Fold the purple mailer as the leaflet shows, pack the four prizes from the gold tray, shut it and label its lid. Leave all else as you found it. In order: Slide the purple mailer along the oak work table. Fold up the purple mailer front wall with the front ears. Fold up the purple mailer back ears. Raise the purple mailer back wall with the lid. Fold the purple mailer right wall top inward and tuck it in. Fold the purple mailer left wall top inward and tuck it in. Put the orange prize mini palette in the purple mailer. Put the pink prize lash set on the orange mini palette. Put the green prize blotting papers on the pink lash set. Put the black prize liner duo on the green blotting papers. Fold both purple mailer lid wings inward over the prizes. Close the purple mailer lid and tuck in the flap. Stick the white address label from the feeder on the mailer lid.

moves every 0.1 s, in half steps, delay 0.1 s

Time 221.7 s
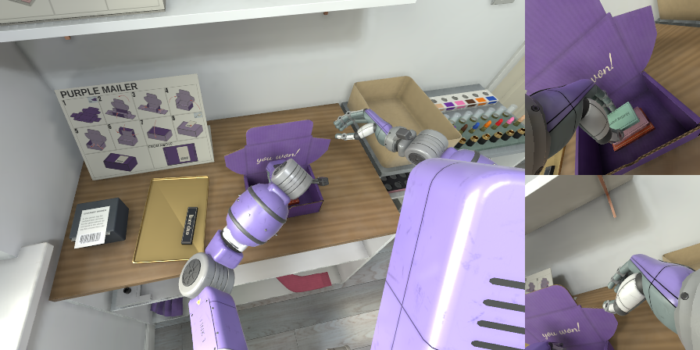C555 R555632383416552517509483598026t515527625i521567626m504568625r487567621e644629298 L514671357500600499520499402039t515481624i521427626m504427626r488428622e469653284

L500526500
hold
hold
hold
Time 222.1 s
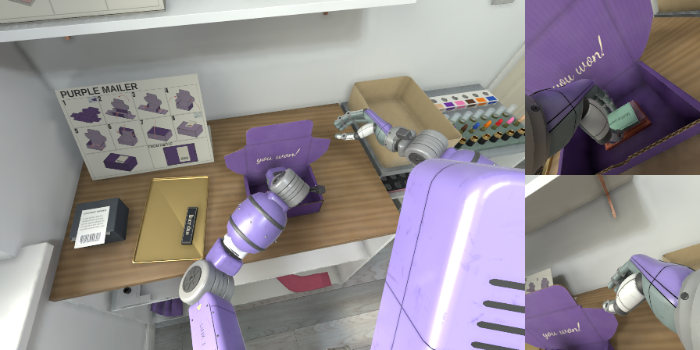C555 R555632383416552517509483598026t515527625i521567626m504568625r487567621e644629298 L514675357500600500520500402039t515482624i522428626m504427626r488429621e469654283

Lt500494499i500503499m500503499
Lt500499500i500499500m500500501
Lt500501500m500499500r500499500
Lt500501500i500498500m500498500r500498500
L499504498t500502500i500498500m500497499r500497500
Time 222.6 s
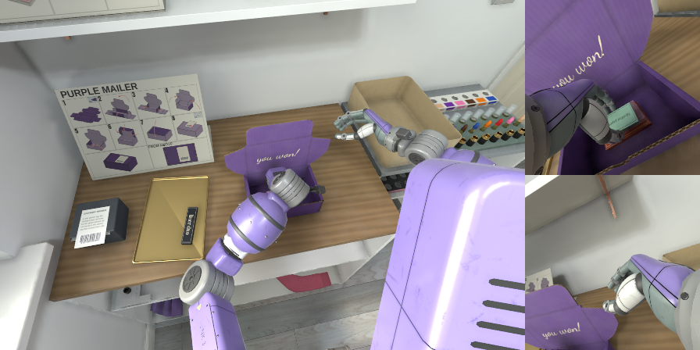C555 R555632383416552517509483598026t515527625i521567626m504568625r487567621e644629298 L514675357500600500520500402042t515483624i522426626m504426626r488429621e469654283

Lt500502500i500497500m500497500r500496500
Lt500503500i500497500m500497500r500495500
L500500500500498500500t500501500
Li500497500r500497500
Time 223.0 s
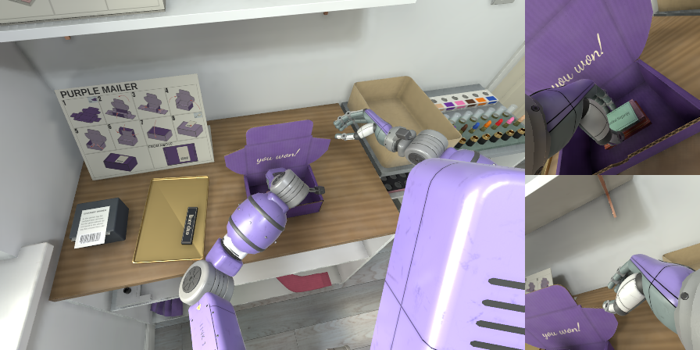C555 R555632383416552517509483598026t515527625i521567626m504568625r487567621e644629298 L514676357500600500520500402048t515486624i522423626m504422626r488423621e469654283

Lt500499500i499499500
L500482500
L500452500e497472515
L501426497
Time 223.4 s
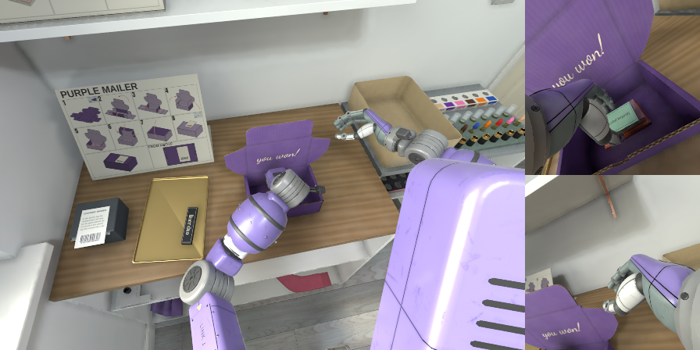C555 R555632383416552517509483598026t515527625i521567626m504568625r487567621e644629298 L514673357500600500520500402048t515485624i521422626m504422626r487422621e469652284

L501412490500498500500
L483426482500490500500
L448456479500476500500
L422484478500466500500
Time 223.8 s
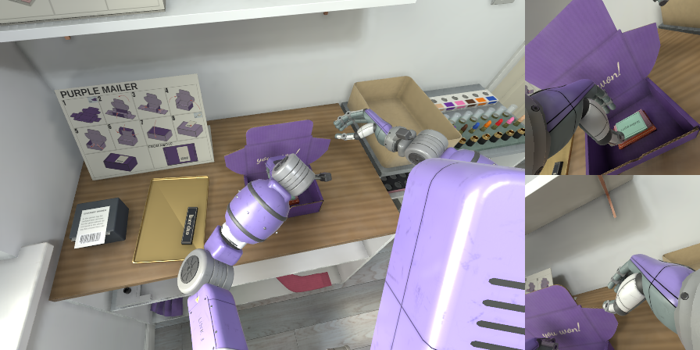C555 R555632383416552517509483598026t515527625i521567626m504568625r487567621e644629298 L511657354500600500526501403048t515485624i521422626m504422626r488422621e467646286

L416496482500464500500
L417500484498464501500e461498481
L416500482498464501500
L417500484500466500500e462494478
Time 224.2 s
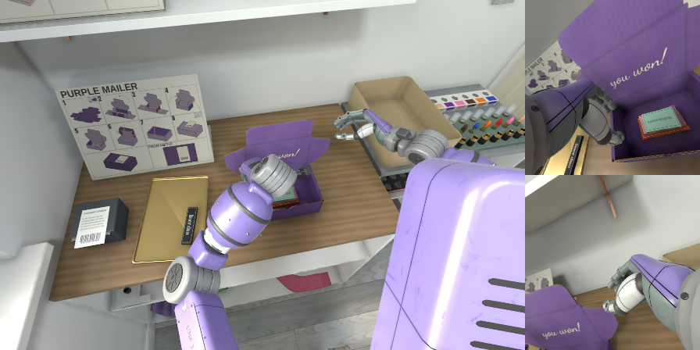C555 R555632383416552517509483598026t515527625i521567626m504568625r487567621e644629298 L493656350500600500551500414048t515485624i521422626m504422626r487422621e459646282

L416500482500464500500e451480475
L416500482498464501500e443464473
L418502483498464501500e444460472
L425504483500466500500e453462474
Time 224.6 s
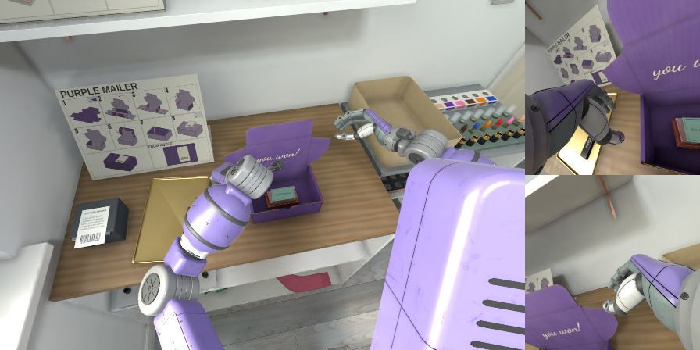C555 R555632383416552517509483598026t515527625i521567626m504568625r487567621e644628298 L475656346500600500572500430048t515485624i521422626m504422626r488422621e448640276

L432508482500464500500e457464474
L442512480500466500500e464464477
L449514481500466500500e471466482
L451518480500464500500e478470485
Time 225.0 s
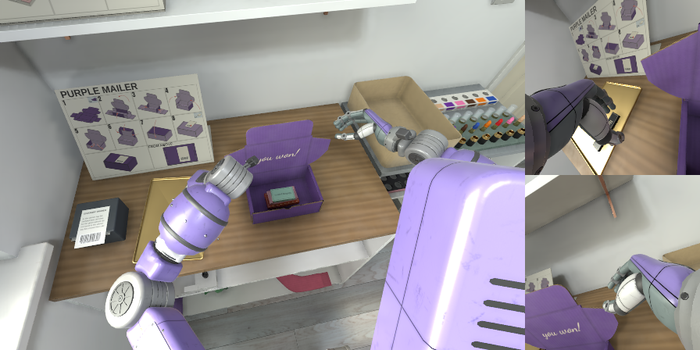C555 R555632383416552517509483598026t515527625i521567626m504568625r487567621e644629298 L461658342500600500587500451048t515485624i521422626m504422626r488422621e440632271

L454518481500464500500e480470486
L456520480500464500500e484472488
L458520480498464501500e487478489
L458520480498464501500e491482492
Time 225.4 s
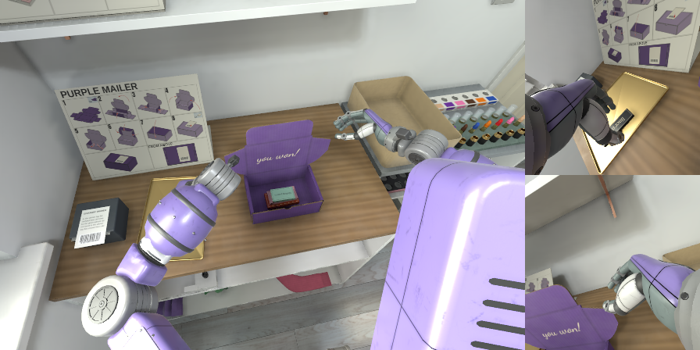C555 R555632383416552517509483598026t515527625i521567626m504568625r487567621e644628298 L452662338500600500596500473048t515485624i521422626m504422626r488422621e436628269

L458520480500466500500e489482490
L466514485500474500500e491484492
L484506493500488500500
hold
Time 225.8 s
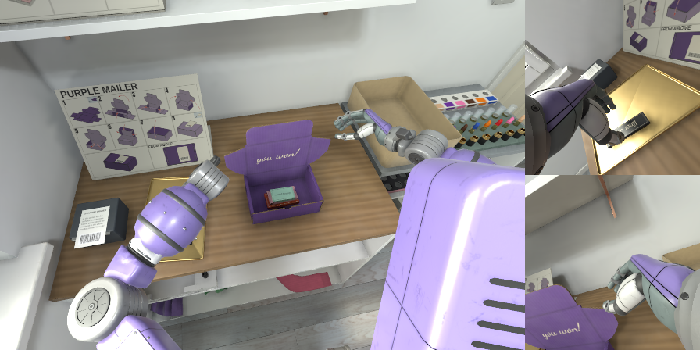C555 R555632383416552517509483598026t515527625i521567626m504568625r487567621e644629298 L443666334500600500600500499048t515485624i521422626m504422626r487422621e434624267

hold
hold
L503540501500498500500t500497500i500502500m500501500r500502500e501498502
L504574500500494500500t501493499i500504499m500503499e503498505
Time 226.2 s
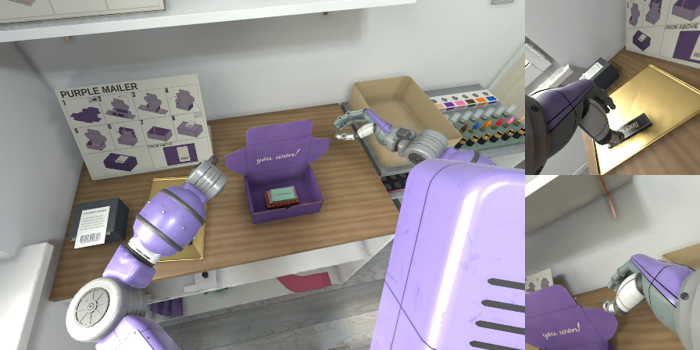C555 R555632383416552517509483598026t515527625i521567626m504568625r487567621e644629298 L444669334500600500600500500048t515485624i521422626m504422626r488422621e434624267

L503570501t500498500i500501500m500501500e505506504
L503546501i500501500m500501500e504510502
L502528499i500499500e502510499
L500518500
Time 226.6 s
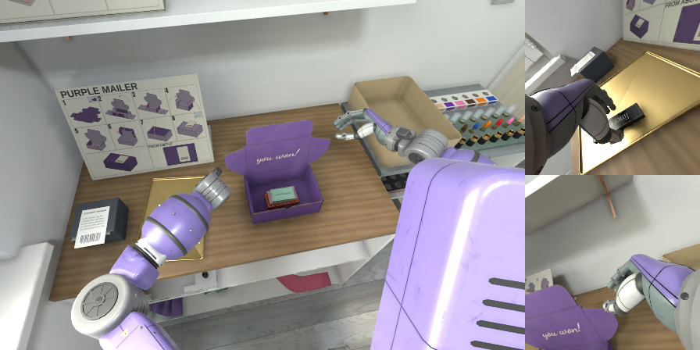C555 R555632383416552517509483598026t515527625i521567626m504568625r487567621e644629298 L444680334500600500600500502043t515482624i521424625m504423626r488423621e435625268

L500508500
hold
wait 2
Lt500495500i500504500m500505500r500504500
hold
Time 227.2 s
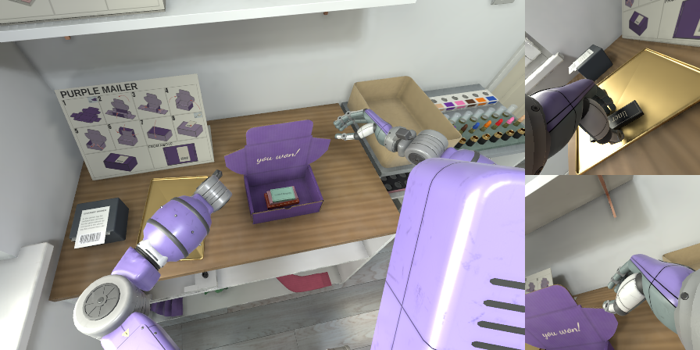C555 R555632383416552517509483598026t515527625i521567626m504568625r487567621e644628298 L444681334500600500600500502044t515482624i521424625m504424626r488423621e435626267

Lt500495500i500504500m500505500r500504500
Lt500496500i500504500m500505500r500504500
Lt500496500i500504500m500505500r500504500
Lt500496500i500504500m500505500r500504500
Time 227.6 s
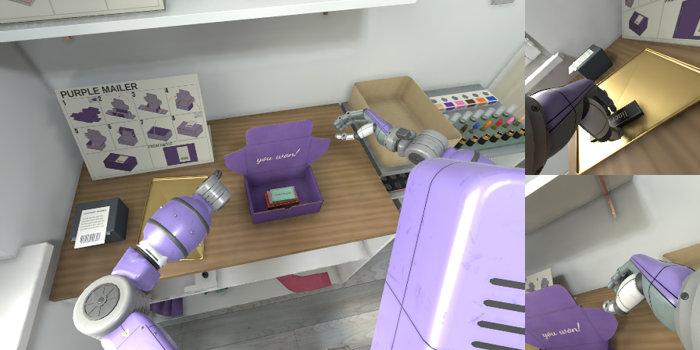C555 R555632383416552517509483598026t515527625i521567626m504568625r487567621e644628298 L444681334500600500600500502033t515477625i521428625m504430626r488428621e435626267

Lt500495500i500504501m500506500r500504500
Lt500501500i500504501m500501500r500504500
Li500505500m500500499r500504500
Lt500495499i500502499m500503499r500506500
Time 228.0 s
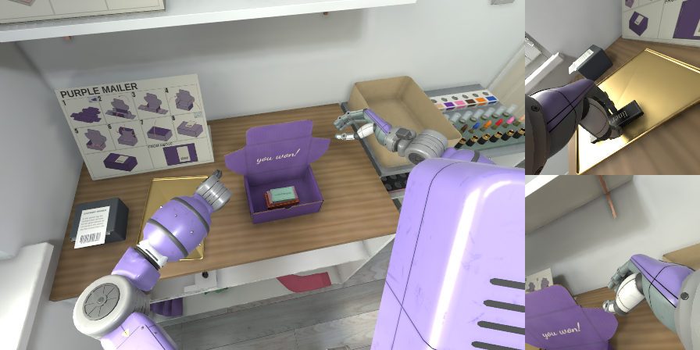C555 R555632383416552517509483598026t515527625i521567626m504568625r487567621e644628298 L444681334500600500600500502027t515475625i521433626m504433626r488433621e435626267

Lt500489498i500503499m500504499r500506500
Lt501484497i500504499m500505499r500501500
Lt501484496i500506498r500501500
Lr500502499
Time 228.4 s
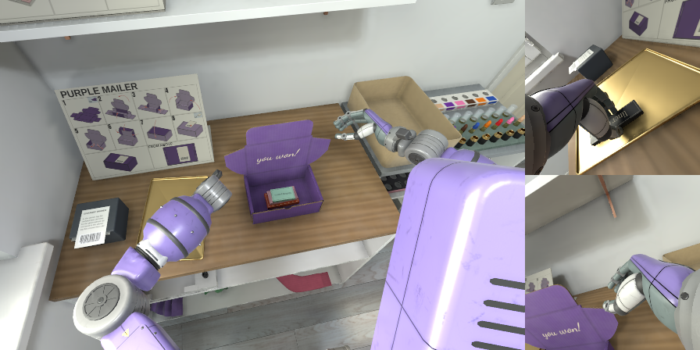C555 R555632383416552517509483598026t515527625i521567626m504568625r487567621e644628298 L444681334500600500600500502025t516475625i521434626m504435626r487436622e435626267

Lt500487496
Lt499487497m500505498
hold
L500482500
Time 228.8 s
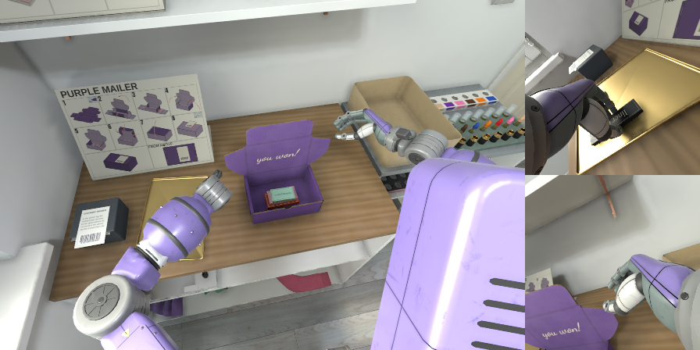C555 R555632383416552517509483598026t515527625i521567626m504568625r487567621e644628298 L444681334500600500600500502025t516474624i521434625m504435625r487436622e435626267

L500452500
L507432505500508500500e498456504
L523428512500520500500e499446505
L534438519500530500500
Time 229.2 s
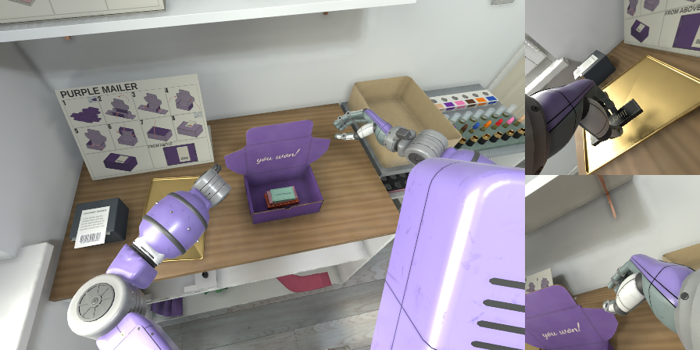C555 R555632383416552517509483598026t515527625i521567626m504568625r487567621e644628298 L445673334500600500600500499025t516474625i521434625m504435625r487436622e435621268

L541456522499536498500
L542470524499536498500
L543476521500536500500
L543476521500536500500t498487497
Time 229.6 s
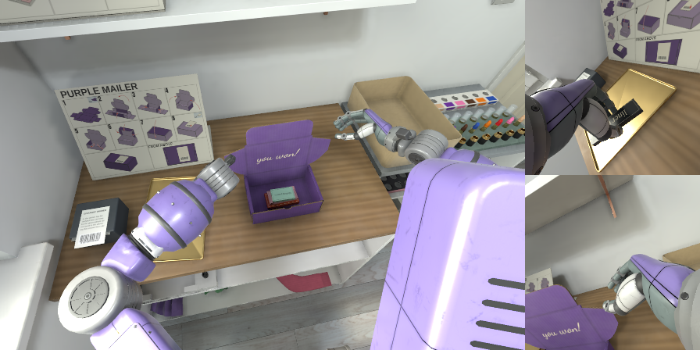C555 R555632383416552517509483598026t515527625i521567626m504568625r487567621e644629298 L454662339500600500596500472025t516474625i521434625m504435625r487436622e436615270

L543478521500536500500
L548482523500536500500
L555484523500538500500e513486514
L563488521500536500500e517486518
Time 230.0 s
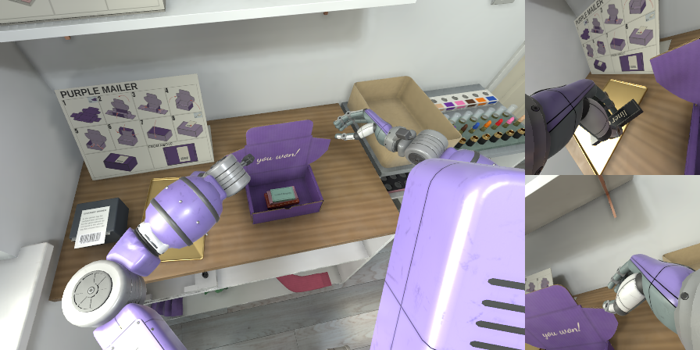C555 R555632383416552517509483598026t515527625i521567626m504568625r487567621e644628298 L464657344500600499584500446025t516475625i521434625m504435625r487436622e438612272

L575492521502536499500e519496521
L579498521502536499500e524500525
L585498520500538500500e527496526
L587498519500538500500
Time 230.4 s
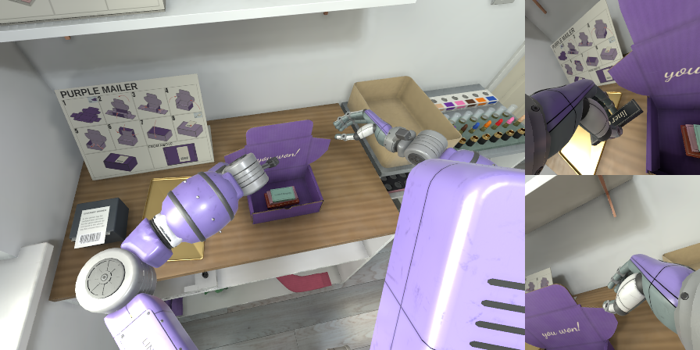C555 R555633383416552516509483598026t515527625i521567626m504568625r487567621e644629298 L478656348500600500569500428025t515475625i521434625m504435625r487436622e442612276

L587502519499536498500
L587502521499536498500
L587500521500536500500
L588502520502538499500
